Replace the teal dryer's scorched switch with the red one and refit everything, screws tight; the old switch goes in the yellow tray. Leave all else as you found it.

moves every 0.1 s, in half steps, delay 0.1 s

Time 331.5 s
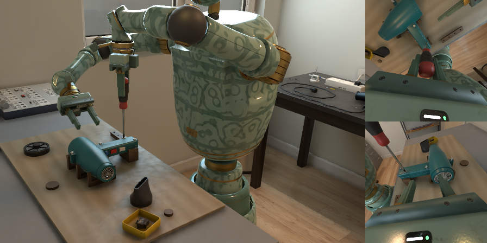C521 R429614528555543428421500439056e421570633 L459586525501600499529501596028e504524469

L500508500502622499500
L500508500502620499500
L499508498502622499500e488568491
L500510500502622499500e489572492
L500510500502624499500e487572501
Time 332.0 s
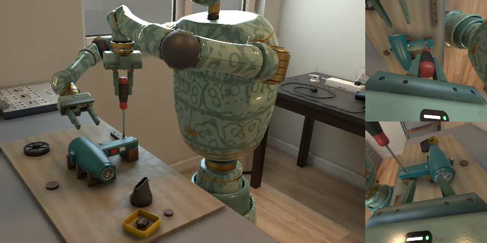C521 R429614528555543428421500439056e421570633 L458586525500600499598500517028e500537467

L500510500502620499500e489566504
L499510498502598499500e491554505
L499510498502572499500
L500510500502542499500
L500510500
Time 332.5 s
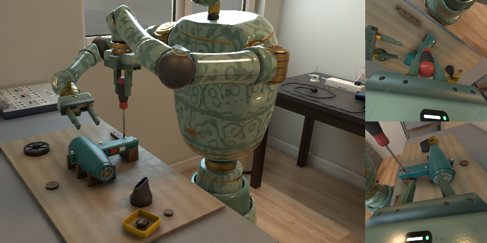C521 R429614528555543428421500439056e421570633 L458586525500600499580500440028e498549468

L500510500500510500500
hold
hold
L500506500500498500500
L500504500501492502500
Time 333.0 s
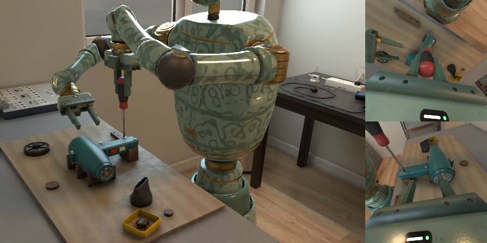C521 R429614528555543428421500439056e421570633 L458586525500600499578499438028e498550468

L500496500
L500488500
L500488500500500500500
hold
hold
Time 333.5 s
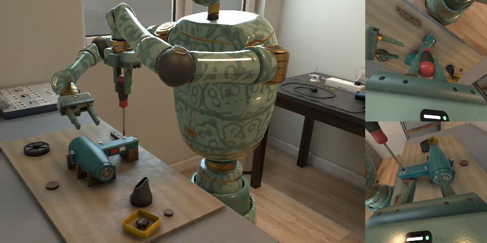C521 R429614528555543428421500439056e421570633 L458584525500600499581500441028e498548468

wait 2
L503494501501450502500e506480494
L503492501501400502500
L499492498501382502500
L494492494503380501500e514444497
L489492488503380501500e513450499
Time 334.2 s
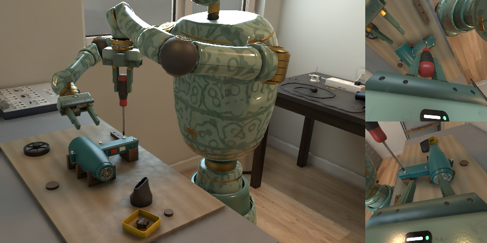C521 R429614528555543428421500439056e421570633 L458583525500600499600500495028e500539467

L481494483501382502500e512450505
L475494480501382502500e511452508
L471492477501380502500e510454513
L470492476501382502500
L469492474501384502500
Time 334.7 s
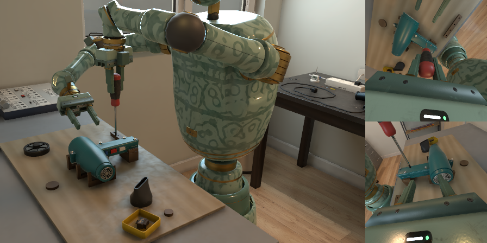C521 R428614528555543428421500439056e421570633 L452582520500600500547500588028e503526468

L469492474501382502500
L471492477501382502500
L476494482501380502500
L482496485501380502500e500480521
L490498490501382502500e498496508
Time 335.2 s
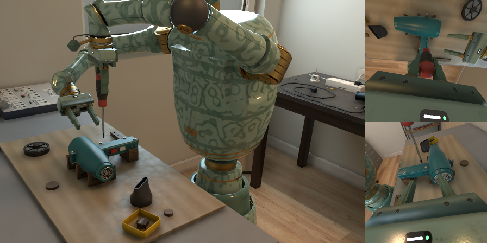C521 R429614528555543428421500439056e421570633 L444581513500600500441500581028e505516475

L494502494501382502500e498490513
L497502499501382502500
L501502502501388502500
L503502501500422500500
L502500499500458500500
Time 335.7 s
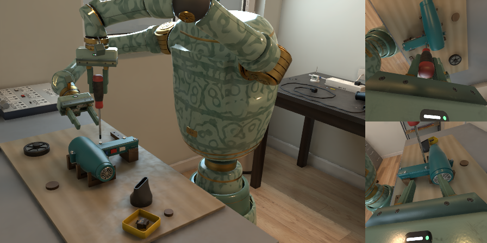C521 R429614529555543428421500439056e421570633 L442581512500600500401500485028e506510480

L499498498500484500500
hold
L503500501500500500500
L503500501
hold
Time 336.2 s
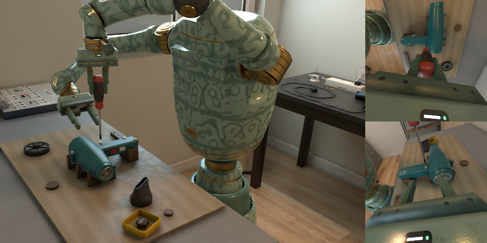C521 R428614528555543428421500439056e421570633 L442582512500600500406500466028e506509482

hold
L499506507500538500500
L498516513500570500500
L498520508500552500500
L499516503500520500500
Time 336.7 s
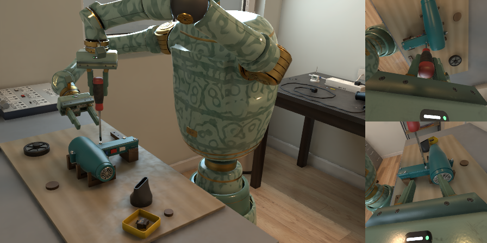C521 R428614528555543428421500439056e421570633 L442584513500600500400500496028e505512480

L501508502
hold
hold
hold
L501506502500546500500
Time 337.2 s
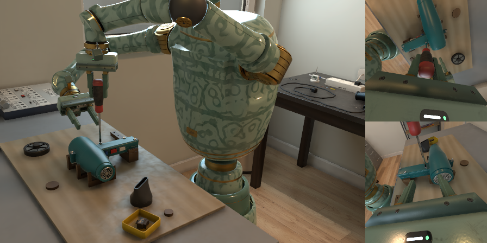C521 R429614528555543428421500439056e421570633 L441585513500600500400500501028e504514479

L501508502499594498500
L502508499499614498500
L502508499502616499500
L502508499502616499500
L502508499500616500500
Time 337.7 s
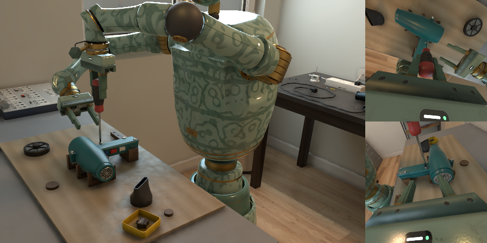C521 R429614528555543428421500439056e421570633 L442585513500600499437501578028e502522474

L500508500502616499500
L500506500502616499500
L500506500502616499500
L500506500502616499500
L500506500502616499500
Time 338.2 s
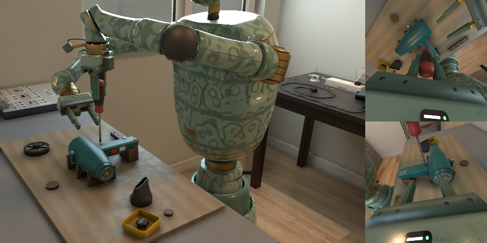C521 R429614528555543428421500439056e421570633 L442585513500600499539501592028e499534470

L501506502502618499500
L501506502502618499500
L499506503502616499500
L499506503502616499500
L499508503502616499500e492554507
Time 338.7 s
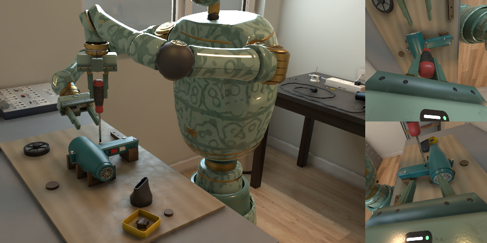C521 R429614528555543428421500439056e421570633 L441585513500600498600500507028e497544470

L499508503503616498500e494544506
L499506503503616498500e496524505
L501506502503616498500e498516501
L501506502502610499500e501508497
L502506503502580499500
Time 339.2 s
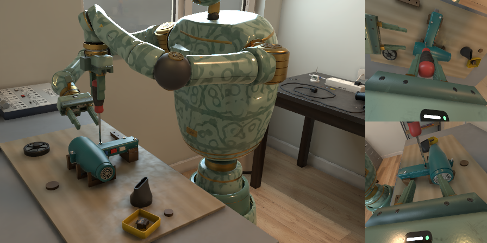C521 R429614528555543428421500439056e421570633 L441585513500600499554499416028e496551471

L501504502502546499500
L501496502502520499500
L502486503
L502484503
hold
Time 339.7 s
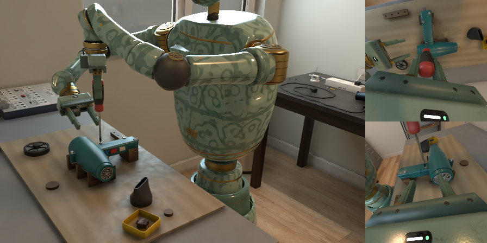C521 R428614528555543428421500439056e421570633 L441583513500600500526500403028e496552471

hold
hold
hold
L502498499500452500500
L502498499500406500500
L502498499500386500500
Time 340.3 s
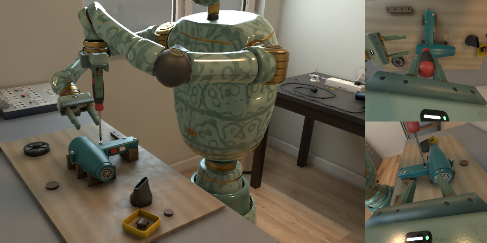C521 R428614528555543428421500439056e421570633 L441583513500600500548500412028e496549471

L503498501501386502500
L503498501501386502500
L503498498500388500500
L504498500500388500500
L504498503501386502500
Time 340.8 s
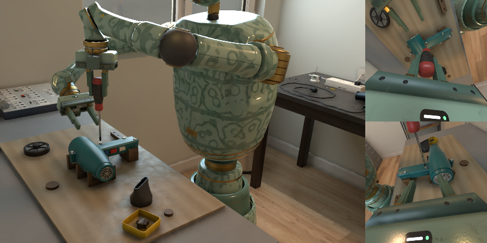C521 R428614528555543428421500439056e421570633 L441583513500600500600500500028e499536470

L502498503501386502500
L503498501501388502500
L503500501501386502500
L501498502501386502500
L501498502500386500500
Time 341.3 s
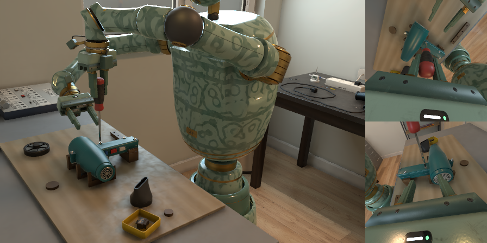C521 R428614528555543428421500439056e421570633 L442584513500600500547500588028e502524472

L501498502503386501500
L501498502501386502500e508474514
L501498502501386502500e502488508
L498498501501388502500e501498502
L498500501503386501500e497504499
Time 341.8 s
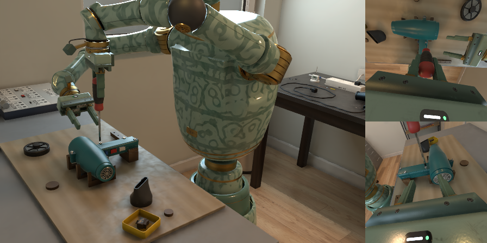C521 R428614528555543428421500439056e421570633 L442584513500600500445500584028e503516476

L500500500503388501500e502494503
L501498502501388502500
L503498501500386500500
L501500502500392500500
L499506498501424502500
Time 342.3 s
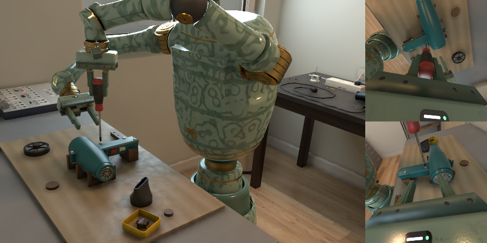C521 R429614528555543428421500439056e421570633 L442584513500600500400500493028e504512480

L499512498501462502500
L502508499500486500500
hold
hold
hold
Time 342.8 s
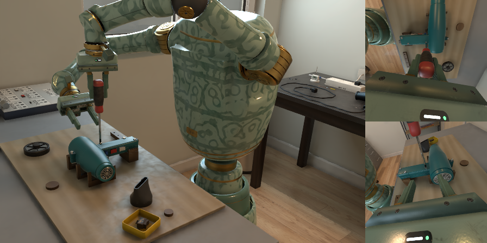C521 R429614528555543428421500439056e421570633 L441586513500600500406500466028e505510483

L503504501500550500500
L503504501499600498500
L502506499499620498500
L502506499501620497500
L502506499501622497500
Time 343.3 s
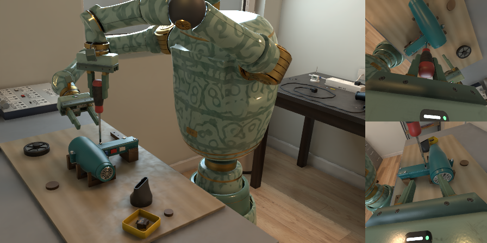C521 R429614529555543428421500439056e421570633 L442585513500600499406500533028e503515478

L500506500500624500500
L502506499500622500500
L499506498500620500500
L499506498502622499500
L499506498502622499500
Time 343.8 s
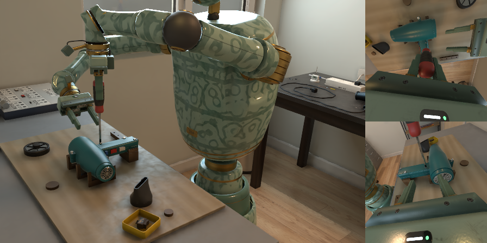C521 R429614528555543428421500439056e421570633 L442585513500600499489501599028e501527472

L499506498502622499500
L499506498502624499500
L498506501502622499500
L498506501502622499500
L498506501503622501500
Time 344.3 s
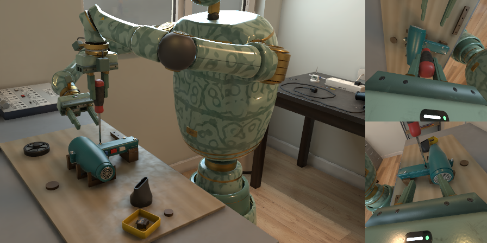C521 R429614528555543428421500439056e421570633 L442585513501600498584500554028e498539470

L500506500503622501500
L498506501502622499500
L498506501502622499500
L498506501503622498500e496536505
L498506501503622498500e500522500
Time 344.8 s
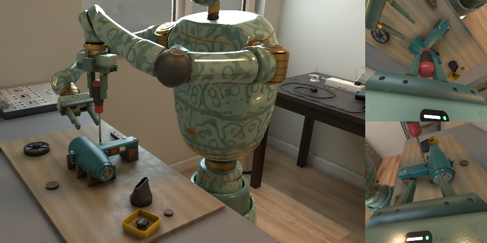C521 R428614529555543428421500439056e421570633 L441585513500600498585499447028e496549471

L498506501502620499500e500514500
L499506503502620499500e500514500
L501508502502622499500e501510497
L501508502502622499500e501506497
L501508502501622497500e500508500
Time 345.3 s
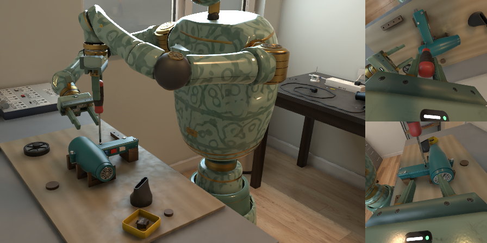C521 R429614528555543428421500439056e421570633 L441585513499600499490499401028e496551471

L499506503501622497500e497510504
L501508502501622497500e497516504
L501508502502616499500
L500508500502584499500
L500506500502548499500
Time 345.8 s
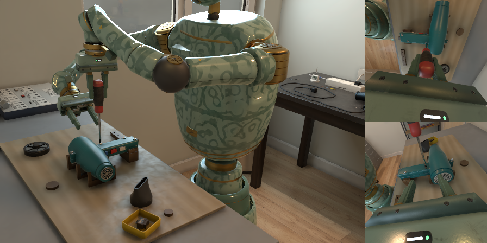C521 R429614528555543428421500439056e421570633 L441585514500600499408500461028e495554472

L500496500501522502500
L500486500501508502500
L500484500
hold
hold
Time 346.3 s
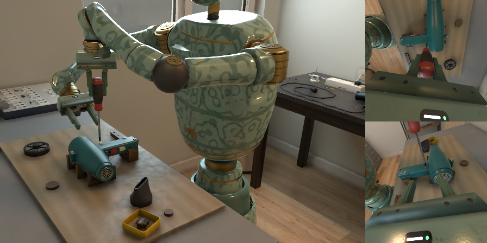C521 R429614528555543428421500439056e421570633 L441583514500600500403500474028e495554473

hold
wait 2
L502498499500454500500
L503500496500406500500
L503498496501388502500
L502498499501388502500e509466488
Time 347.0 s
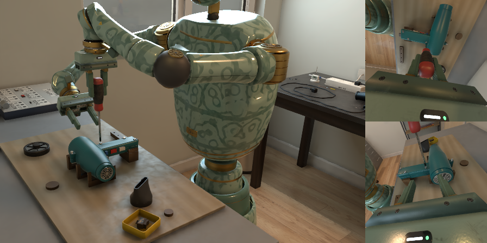C521 R428614528555543428421500439056e421570633 L441584513500600500424500435028e496550472

L502498499501390502500
L502498499500390500500
L503498498500390500500
L503498498501388502500
L503498501501388502500
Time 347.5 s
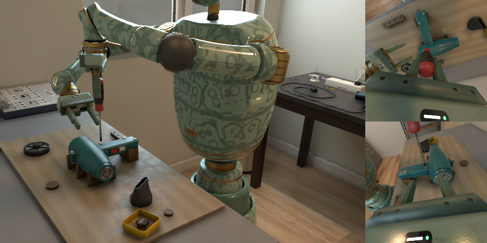C521 R428614528555543428421500439056e421570633 L441584513500600500518500402028e498539470

L503498501501390502500
L503498501500388500500
L504498500500388500500
L503498501501388502500
L504498503501388502500
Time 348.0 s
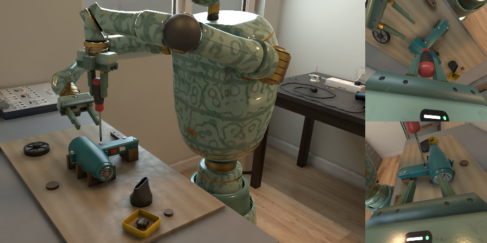C521 R428614528555543428421500439056e421570633 L442584512500600500594500467028e501528471

L504498503500390500500
L503498501500390500500e511454524
L501498502501388502500
L501498502501388502500e505478513
L501498502501388502500e499498503
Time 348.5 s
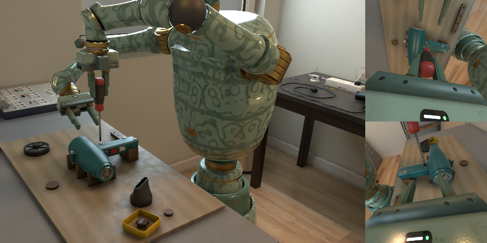C521 R429614528555543428421500439056e421570633 L442584513500600500576500565028e504517476

L501498502503390501500e501502497
L501500502503390501500e498500501
L501498502500390500500e499500503
L501500502500388500500e499500503
L500500500501388502500e499502498
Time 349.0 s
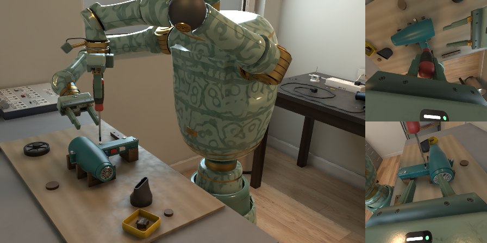C521 R429614528555543428421500439056e421570633 L442584513500600500482500598028e504516477

L500498500501390502500e499502498
L500498500501390502500e497502502
L500500500501388502500e499498503
L500500500503388501500e501492506
L501498502503388501500
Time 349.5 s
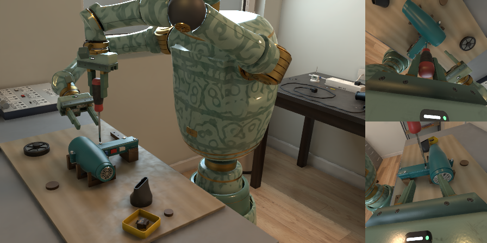C521 R428614528555543428421500439056e421570633 L442584513500600500406500533028e503516477

L500498500501396502500
L500504500498428501500
L500512500500462500500
L500510500500484500500
hold
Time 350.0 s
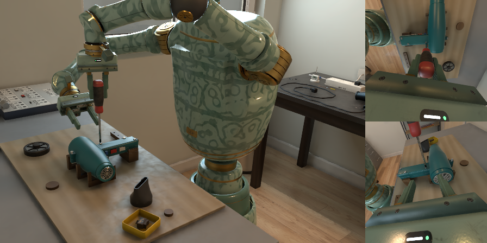C521 R428614528555543428421500439056e421570633 L441586513500600500406500466029e504512481

hold
hold
L503504501500552500500
L503506501499600498500
L502506499499618498500
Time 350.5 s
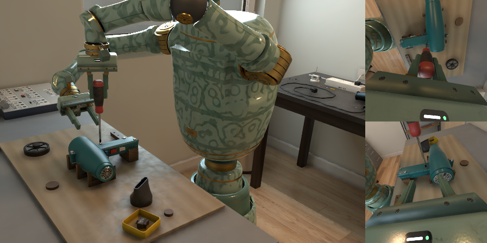C521 R429614529555543428421500439056e421570633 L442586513500600499401500490028e504513480

L502506499501620497500
L502506499499622498500
L502506499500622500500
L501506497500622500500
L499506498501622497500
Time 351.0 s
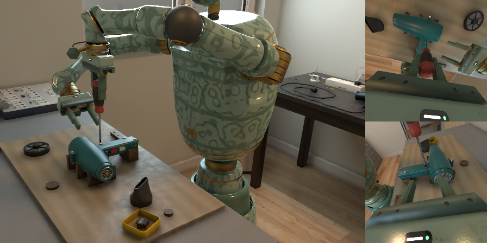C521 R429614528555543428421500439056e421570633 L442586513500600499446501584028e502524473

L499506498501622497500
L500506500500624500500
L502506499503622501500
L499506498502620499500
L499506498502622499500
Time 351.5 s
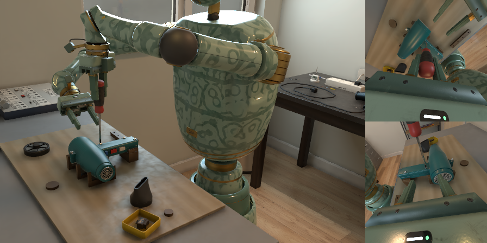C521 R429614528555543428421500439056e421570633 L442585513500600499553501585028e499536470

L500508500502622499500
L500508500502622499500
L498508501502622499500e491558505
L498508501502622499500e491560508
L498508501503624498500e494542506
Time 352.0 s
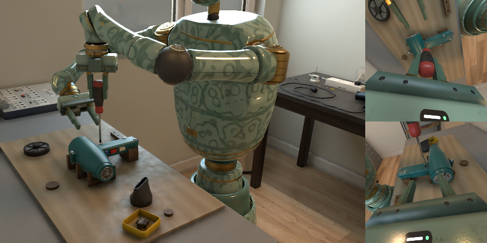C521 R429614528555543428421500439056e421570633 L441585513500600498599500490028e497547470

L498508501503622498500e500520500
L500508500502622499500e500514500
L501508502502622499500e498514501
L498508501501622497500e500506500
L498508501501622497500e500506500
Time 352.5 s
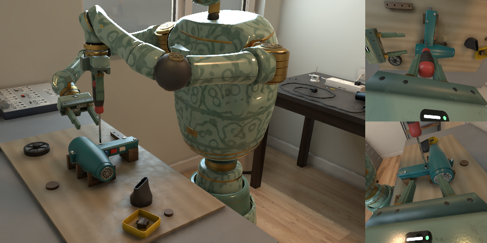C521 R429614528555543428421500439056e421570633 L441585513499600499534499406028e496552471

L501508502501622497500e500508500
L501508502501622497500e500510500
L500508500501622497500e500508500
L500508500501622497500e500510500
L501508502501616497500e497526506
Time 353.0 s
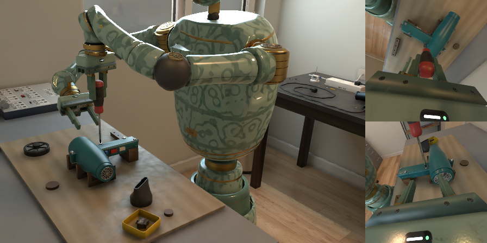C521 R429614528555543428421500439056e421570633 L441585513500600500430500429028e496552471

L501508502500582500500
L500506500500548500500
L502496499
L500486500501508502500
L500484500
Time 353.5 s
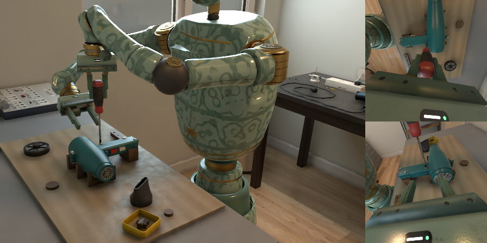C521 R428614528555543428421500439056e421570633 L441585513500600499404500473028e495555473

hold
hold
hold
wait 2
L502500499500452500500
L503500498502406499500
